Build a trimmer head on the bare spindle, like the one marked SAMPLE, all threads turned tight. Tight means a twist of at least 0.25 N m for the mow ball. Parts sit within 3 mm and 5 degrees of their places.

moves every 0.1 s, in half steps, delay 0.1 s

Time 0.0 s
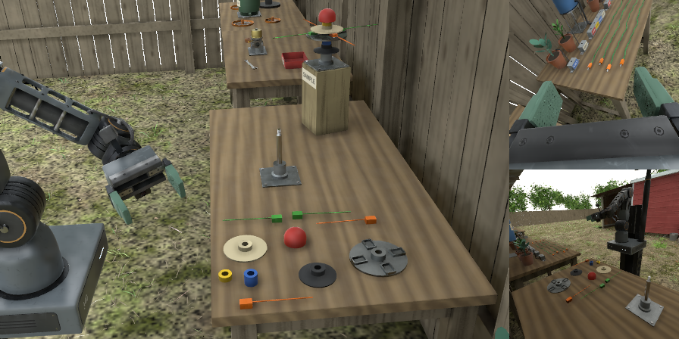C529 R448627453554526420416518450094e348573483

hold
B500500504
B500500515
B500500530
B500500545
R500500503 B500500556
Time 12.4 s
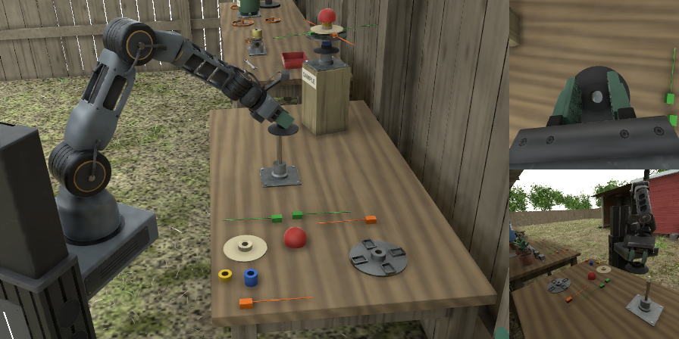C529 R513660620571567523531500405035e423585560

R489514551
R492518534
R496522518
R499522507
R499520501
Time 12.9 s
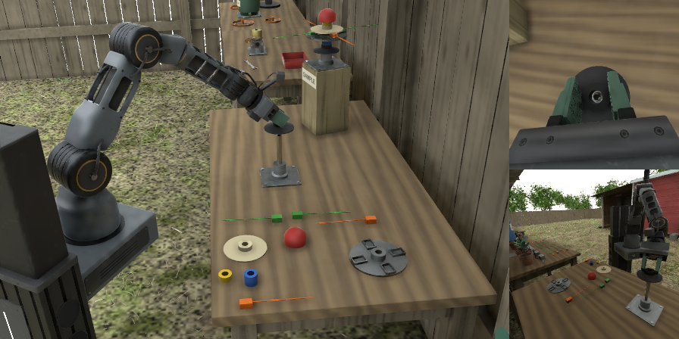C529 R511666628571567523531500405035e424588566

R499520499
R499520499
R500522500
R500526500
R500532500
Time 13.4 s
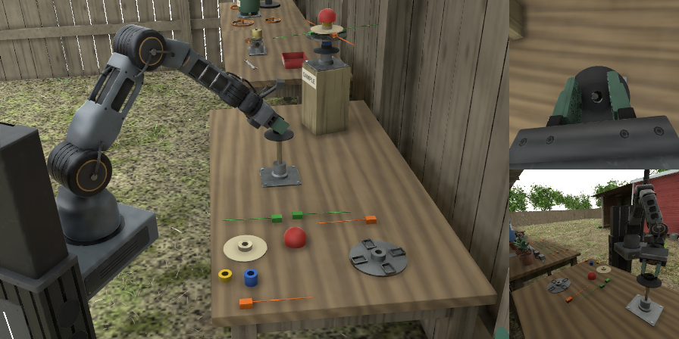C529 R511671628571567524532500405035e426590567

R500544497
R500552497
R499556496499500501500
R497556497
R497554497
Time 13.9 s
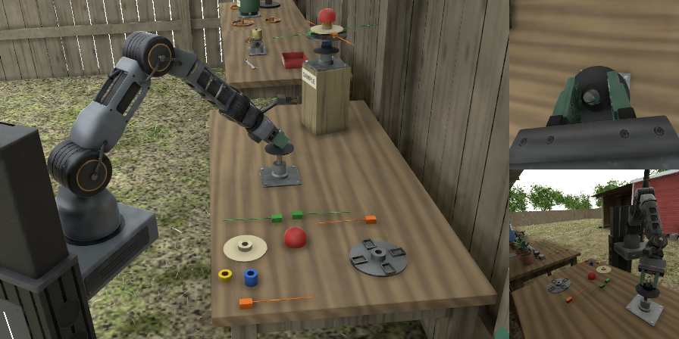C529 R511686629570567524532501405035e430596572

R497552497
R499542496
R499530496499500501515
R499514496
hold
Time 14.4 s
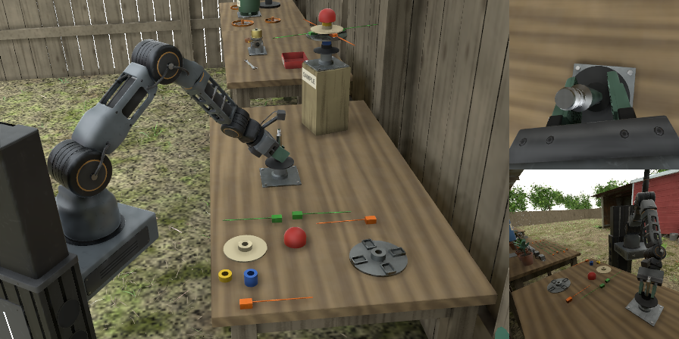C529 R511694629570567524532500405035e433601574

hold
hold
R500500500
hold
hold
R486492494
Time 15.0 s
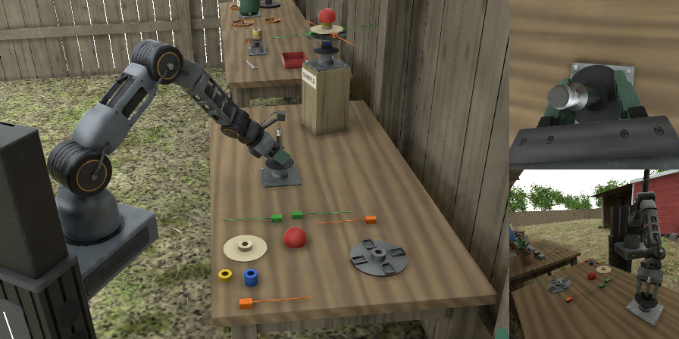C529 R511694628570567524532500405050e433601574

R470482490500500500503
R458474483
R453478476500504500508
R460490458499508501500
R473502436496514504511
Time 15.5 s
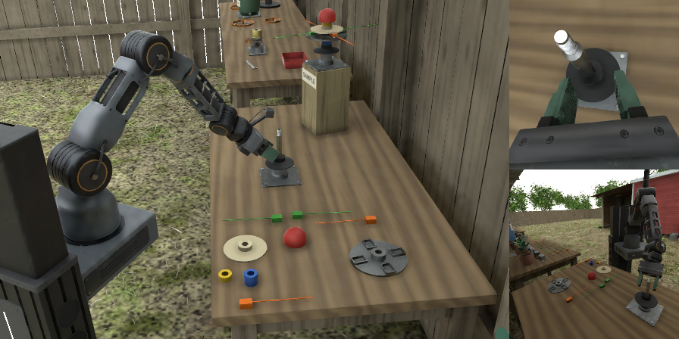C529 R501690622571567522529500404056e427593570

R489510412497524506500
R501514394499532504500
R507510385499536501500
R508504381499538501500
R507498380500538500500
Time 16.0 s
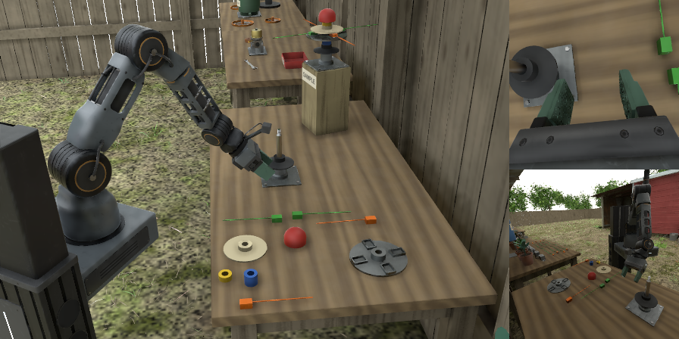C529 R500692594572570501502499400061e427588563

R504496377500538500500
R500494378501538499500
R496492380501540499500
R491494381500540500500
R490498380499538499500
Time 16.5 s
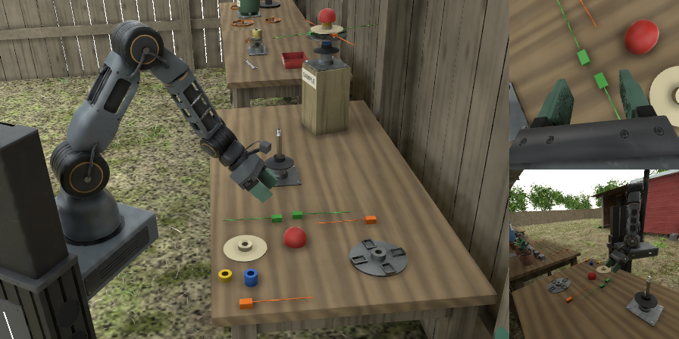C529 R499690559567570474464501407061e427584552

R484500380500538500500
R480502381499538501500
R476504383500538503500
R473506383500538503500
R469504384499536501500
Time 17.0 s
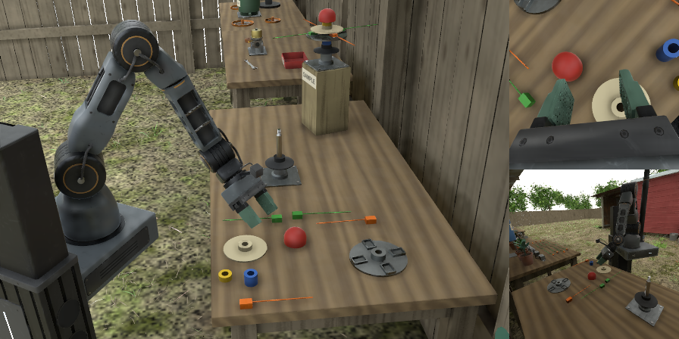C529 R494691530555571456437500422061e428582541

R467504388499536501500
R469500401500534500500
R472498418500528500500
R479496442500520500500
R486496460500514500500
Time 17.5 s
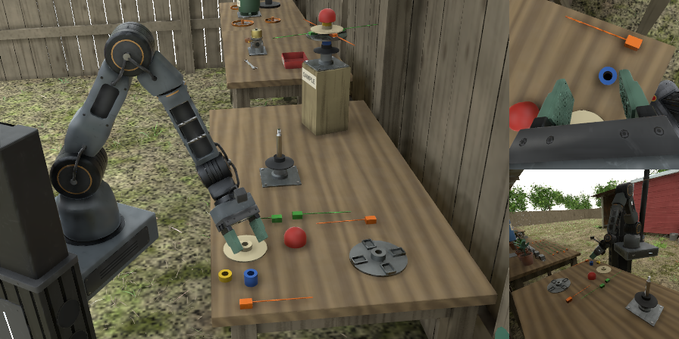C529 R486691506541571443419500442061e428581533

R493498479499508499500
hold
hold
hold
R504512496
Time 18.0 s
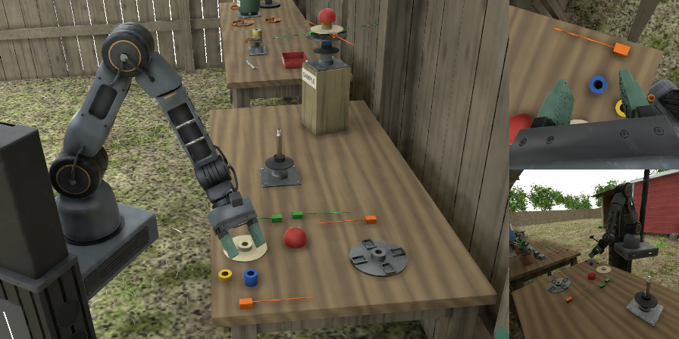C529 R486691503540570441417500445061e428581532

R507526490501500501496
R510540487
R511548486500500500490
R508546489
R506538492499500501491
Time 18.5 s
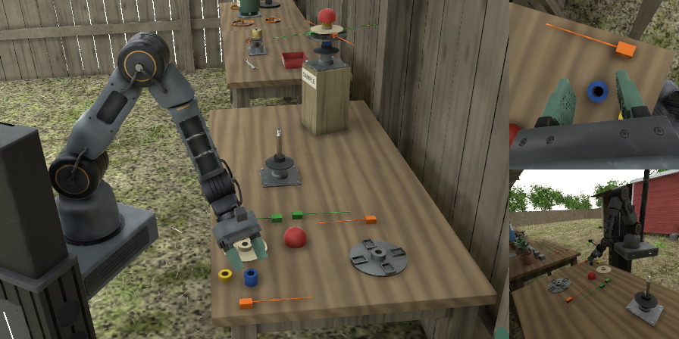C529 R488701500539571441417500445051e438588530

R501528496
R501520499
R501510499
hold
hold
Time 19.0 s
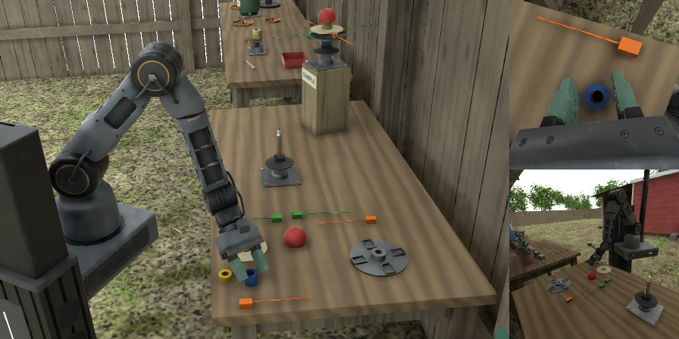C529 R489706499539571441417499445045e442591529

R499500501500500500460
R499500501500500500460
R500500500500500500460
R500500500500500500460
R500500500500500500466
hold
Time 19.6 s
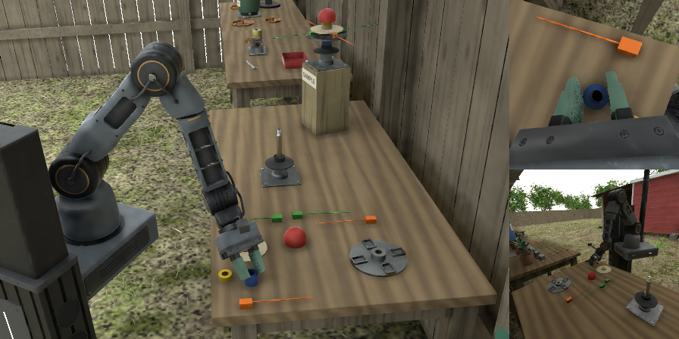C529 R489706500539571441417499445031e442591530

hold
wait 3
R500482500
R500462500
R503446503
R508438511501496501500
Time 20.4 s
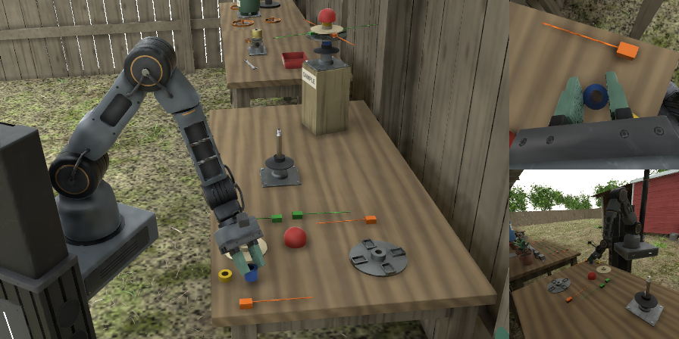C529 R489699500539571441417499445031e436586530

R524442533501488501500
R537452554500480503500
R550466578500472506500
R555472595503466506500
R554474607503462503500
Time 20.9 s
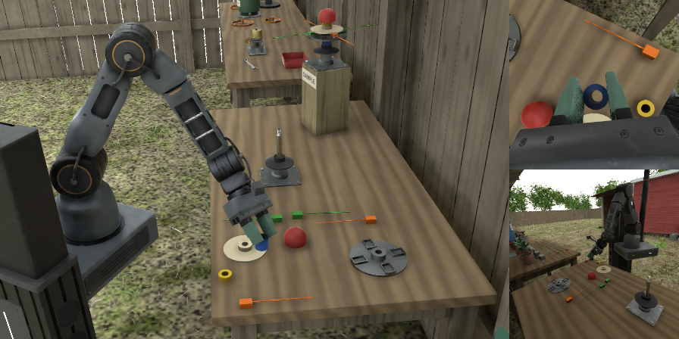C529 R499687516547573450430497429031e428581535

R548474610503462503500
R542472613503462503500
R537472613503462503500
R530470615501462501500
R524468617503462500500
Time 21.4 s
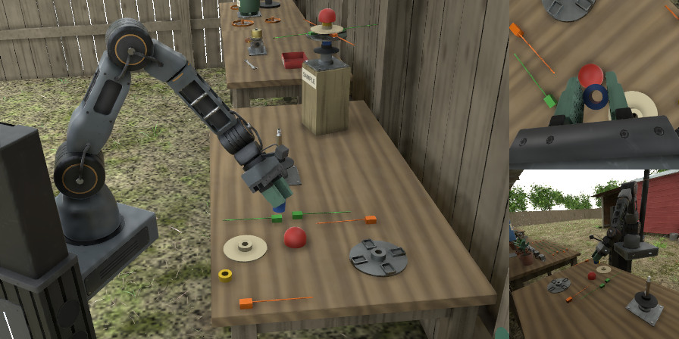C529 R509680546559575470458497409031e425581543

R517466619501462499500
R511466619503462497500
R506466616503462497500
R500464616503464497500
R494462616503464497500
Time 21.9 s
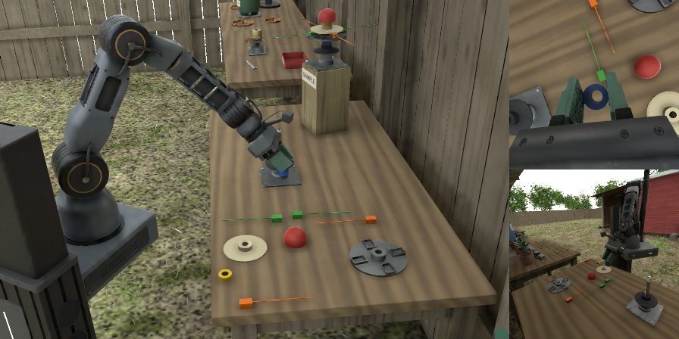C529 R511669581567574496495499400031e421580549

R487460615501464496500
R484464600503468494500
R484470583504472496500
R487478561503480497500
R492484540500488497500
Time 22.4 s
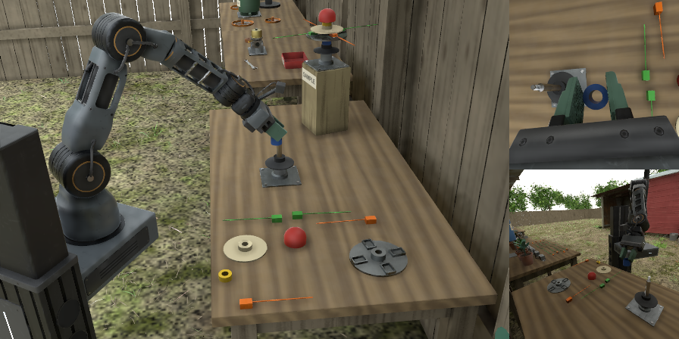C529 R507661604569571514520500402031e418580553

R496492521501494499500
R499498507
hold
hold
R503500514
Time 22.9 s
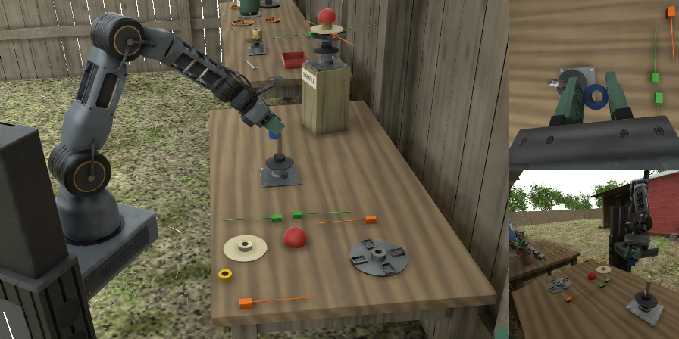C529 R507661606569571515521501402031e417580554

R506500531497500500500
R508500551
R511500562499498499500
R513502566499498499500
R511504565499500499500
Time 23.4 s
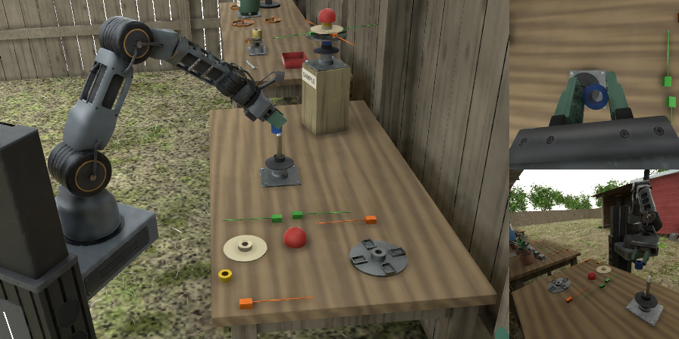C529 R509661619569571515522499402031e421584561

R507508552499500499500
R506512537
R503516520
R501518507
R501520501
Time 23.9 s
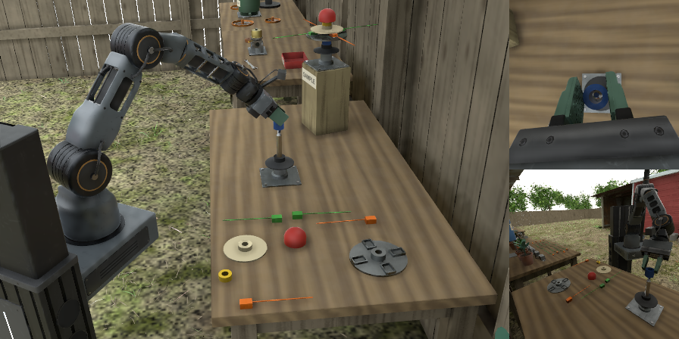C529 R511664628569571514522498402031e424589567

R500520500
R500520500
R500520500
R500526500
R500534500
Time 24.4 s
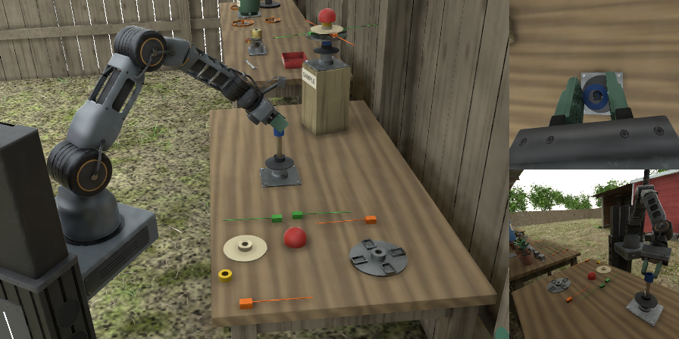C529 R511671628569570514522498402031e426591569

R499544499
R499552499
R500554497
R499552499
R499540499
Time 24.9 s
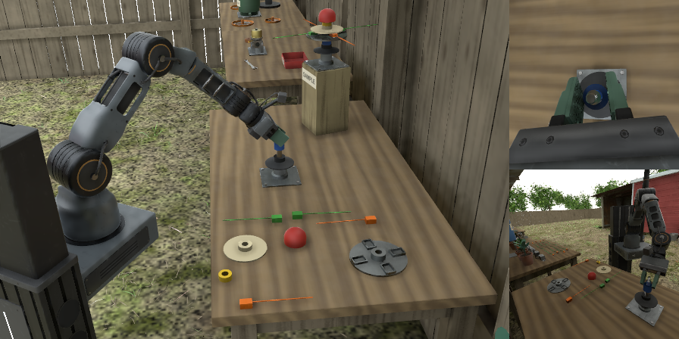C529 R511683628570570514522498402031e430597573

R499530499499500501514
R499514499
hold
R499500499
hold
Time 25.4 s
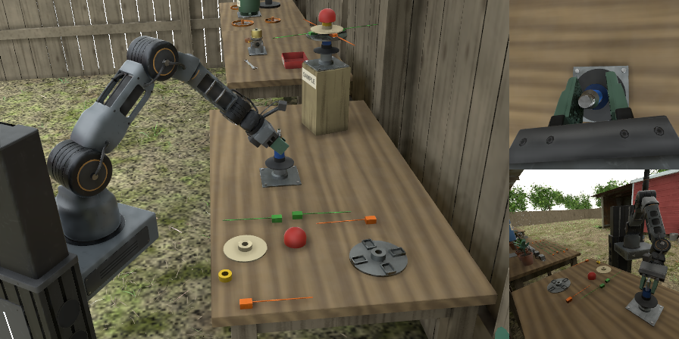C529 R511687628569571514522498402040e431599574

hold
hold
hold
R484490496
R469482492500500500505
R455476486
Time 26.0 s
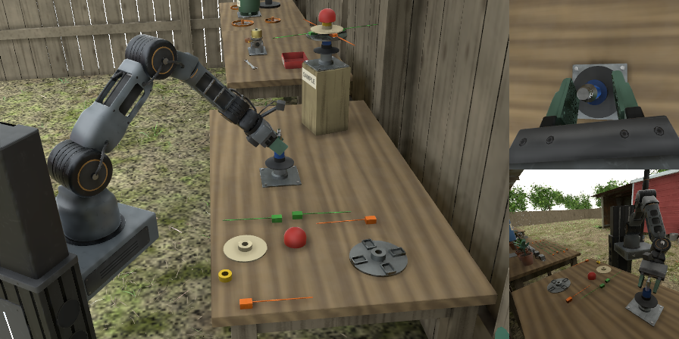C529 R507685627569571514522498402045e429596573

R450480479499500501511
R459496462496504507500
R476514445494508511504
R504526428493514513500
R531528415494520511500
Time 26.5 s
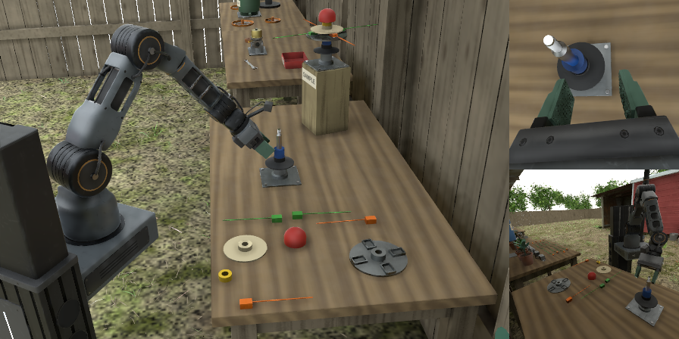C529 R501687613564576506515495401060e425590568

R558520411497526508500
R576510409500530506500
R586500411501532501500
R588492412501532499500
R588490412503530497500
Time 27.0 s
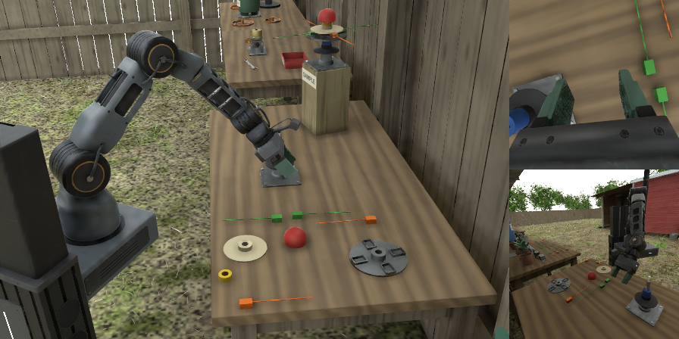C529 R520688591561578491490496401060e436594561

R586492411504528499500
R582496407503524500500
R579498404501520501500
R574502401503518503500
R569506397503514503500
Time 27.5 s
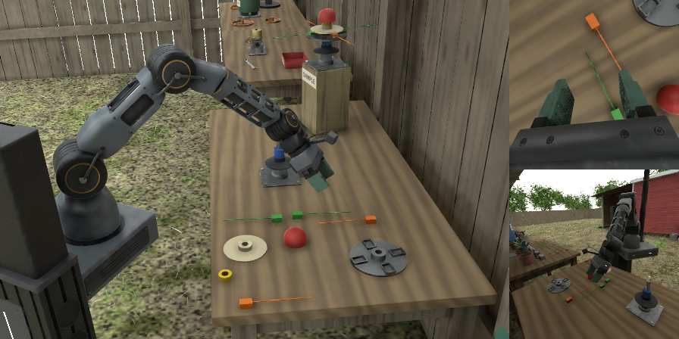C529 R541687566557580480469499405060e447601552

R564514394501510504500
R558518391501506504500
R554520390501504504500
R549520391501504504500
R542516401501504501500
